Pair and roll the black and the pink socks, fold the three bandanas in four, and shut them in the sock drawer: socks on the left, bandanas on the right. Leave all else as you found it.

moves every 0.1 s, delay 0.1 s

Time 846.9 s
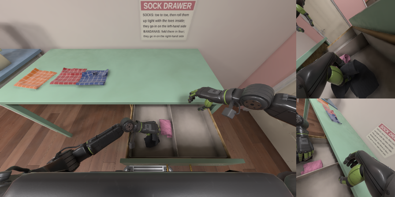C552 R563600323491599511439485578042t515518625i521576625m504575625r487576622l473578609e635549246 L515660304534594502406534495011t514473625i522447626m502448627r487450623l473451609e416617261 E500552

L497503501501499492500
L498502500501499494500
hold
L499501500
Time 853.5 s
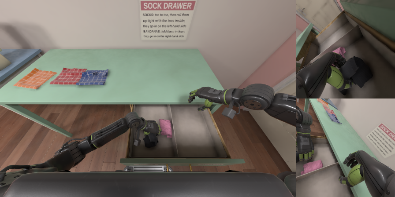C552 R563600323491599511439485578042t515518625i521576625m504575625r487576622l473578609e635549246 L508659304495600499400495492055t515488624i521418625m504419625r487418622l472416609e420615269 E500552

L500494498499498507500t500499500i500501500
L500494498499497507500
L499494498500497507500t500499500i500501500m500501500
L498494498500497507500
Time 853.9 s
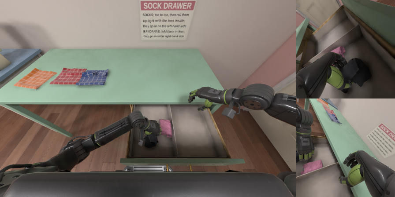C552 R563600323491599511439485578042t515518625i521576625m504575625r487576622l473578609e635549246 L508656303485599498402484488053t515487624i521419625m504419625r487419622l472417609e424615272 E500552

L497495498499497507500i500501500r500501500l500501500
L496497497499497506500m500501500
L496498498499497506500
L495498498499497506500t500499500r500504500l500504500
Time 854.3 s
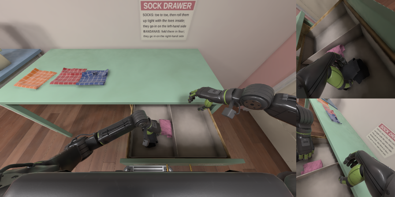C552 R563600323491599511439485578042t515518625i521576625m504575625r487576622l473578609e635550246 L507655302475597496405475484051t515486624i521420625m504420625r487420622l472418609e427615274 E500552

L495498498499497506500i500501500r500501500l500500499
L495498497499498505500l500499500
L495498497499498505500l500498500
L495499497499498504500
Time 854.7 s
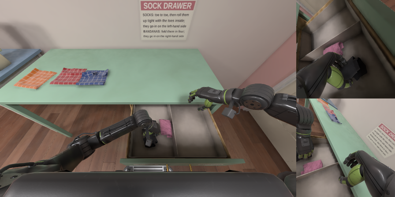C552 R563600323491599511439485578042t515518625i521576625m504575625r487576622l473578609e635550246 L504654301467594493408466481050t515485624i521421625m504421625r487422622l472419609e429615276 E500552

L495499498499498503500
L494499498499498503500
L494499498499498503500m500501500
L494500498499498503500
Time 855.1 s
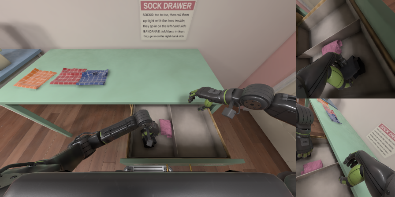C552 R563600323491599511439485578042t515518625i521576625m504575625r487576622l473578609e635550246 L503654300462592491410461479050t515485624i521421625m504421625r487421622l472418609e430615276 E500552

L494500498499498503500
L494499498
L494499497500499502500t500498500r500505500l500506500
L495500497499498503500t500499500i500501500r500500499l500501500
